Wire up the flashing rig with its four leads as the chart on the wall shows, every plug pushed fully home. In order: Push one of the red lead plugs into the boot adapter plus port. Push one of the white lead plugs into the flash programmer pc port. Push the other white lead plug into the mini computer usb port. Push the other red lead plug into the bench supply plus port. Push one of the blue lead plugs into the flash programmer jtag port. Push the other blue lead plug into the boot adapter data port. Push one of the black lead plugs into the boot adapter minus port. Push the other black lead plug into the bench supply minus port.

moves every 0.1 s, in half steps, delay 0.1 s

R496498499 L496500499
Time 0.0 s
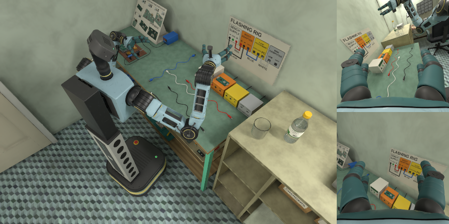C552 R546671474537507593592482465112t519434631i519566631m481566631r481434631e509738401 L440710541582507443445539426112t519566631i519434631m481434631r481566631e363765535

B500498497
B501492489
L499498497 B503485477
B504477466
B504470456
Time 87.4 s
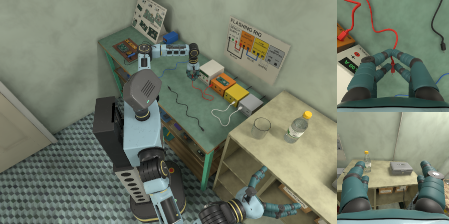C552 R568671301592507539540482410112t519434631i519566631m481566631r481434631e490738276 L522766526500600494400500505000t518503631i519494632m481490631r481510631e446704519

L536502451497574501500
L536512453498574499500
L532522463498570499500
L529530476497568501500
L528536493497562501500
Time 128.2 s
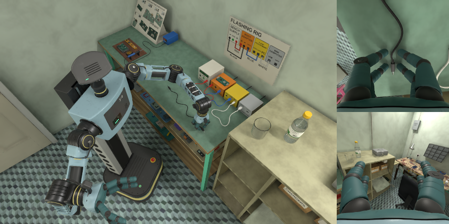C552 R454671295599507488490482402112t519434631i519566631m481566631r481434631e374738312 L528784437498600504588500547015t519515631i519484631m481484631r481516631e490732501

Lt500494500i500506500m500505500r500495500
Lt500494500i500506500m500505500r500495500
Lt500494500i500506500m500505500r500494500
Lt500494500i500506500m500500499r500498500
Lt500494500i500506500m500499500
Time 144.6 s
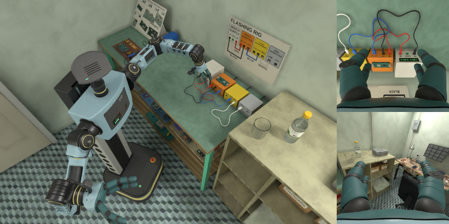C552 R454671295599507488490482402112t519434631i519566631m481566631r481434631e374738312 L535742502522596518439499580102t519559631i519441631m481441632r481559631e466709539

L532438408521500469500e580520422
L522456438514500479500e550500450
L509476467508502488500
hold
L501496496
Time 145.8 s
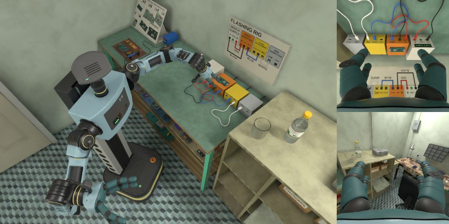C552 R454671295599507488490482402112t519434631i519566631m481566631r481434631e374738312 L543730485540586531440499580102t519559631i519441631m481441631r481559631e481713526

hold
hold
hold
hold
hold
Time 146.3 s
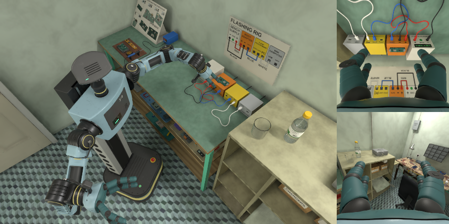C552 R454671295599507488490482402112t519434631i519566631m481566631r481434631e374738312 L543730485540586531440499580102t519559631i519441631m481441631r481559631e481713526

hold
hold
hold
hold
hold
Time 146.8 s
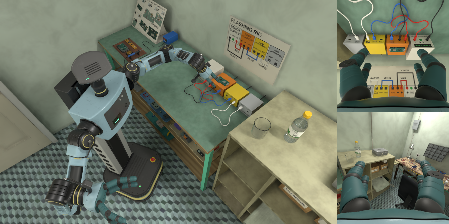C552 R454671295599507488490482402112t519434631i519566631m481566631r481434631e374738312 L543730485540586531440499580102t519559631i519441631m481441631r481559631e481713526

done
